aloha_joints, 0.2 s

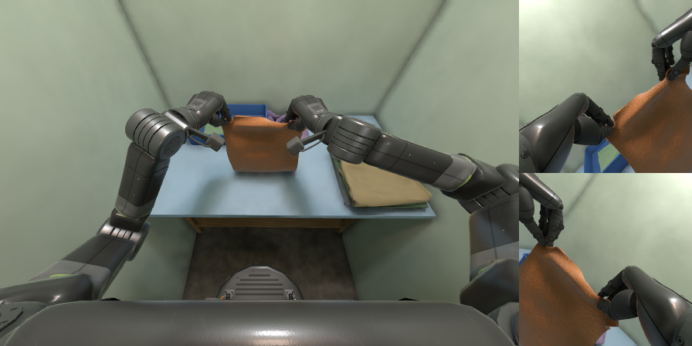R joints 69 48 -68 130 18 -65 66, 500 -91 273, 54 19 -82, 77 28 58, 0, tips 16 38 125, 22 55 127, 1 51 126, -13 47 122, -28 49 109. L joints 36 22 -23 130 21 -78 23, 499 97 283, 53 -21 -82, -76 30 -57, 0, tips 14 -41 125, 23 -53 126, 4 -54 126, -13 -47 122, -28 -48 110. Torso joints 311. Base. Head 0 52. Camera 81 0 593, 59 0 -80, 0 -100 0
[0.635, 0.393, -0.402, 2.264, 0.365, -1.356, 0.396, 0.00, 0.014, -0.041, 0.125, 0.023, -0.053, 0.126, 0.004, -0.054, 0.126, -0.013, -0.047, 0.122, -0.028, -0.048, 0.110, 1.206, 0.844, -1.191, 2.264, 0.317, -1.131, 1.147, 0.00, 0.016, 0.038, 0.125, 0.022, 0.055, 0.127, 0.001, 0.051, 0.126, -0.013, 0.047, 0.122, -0.028, 0.049, 0.109, 0.311, 0.000, 0.000, 0.000, 0.000, 0.906]

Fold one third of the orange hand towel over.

[0.564, 0.402, -0.424, 2.331, 0.317, -1.401, 0.426, 0.00, 0.019, -0.075, 0.106, 0.019, -0.031, 0.116, 0.004, -0.044, 0.121, -0.013, -0.047, 0.122, -0.028, -0.048, 0.110, 1.176, 0.863, -1.233, 2.324, 0.292, -1.172, 1.180, 0.00, 0.019, 0.074, 0.106, 0.019, 0.030, 0.116, 0.005, 0.040, 0.120, -0.013, 0.047, 0.121, -0.028, 0.049, 0.109, 0.311, 0.000, 0.000, 0.000, -0.001, 0.906]
